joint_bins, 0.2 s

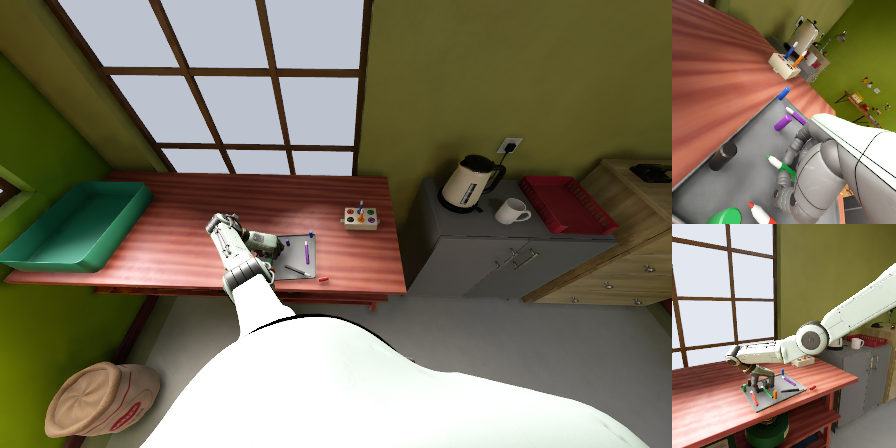R joints -20 45 33 -31 -103 120, 655 90 801, -9 -2 -100, -20 -98 4, 0, tips 22 41 128, 24 69 130, 8 52 83, -14 49 74. Torso joints 676. Camera 101 -23 1650, 59 -19 -79, -30 -95 0

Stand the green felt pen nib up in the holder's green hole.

128 128 129 128 127 128 0 128 128 128 128 128 128 128 128 127 128 129 127 128
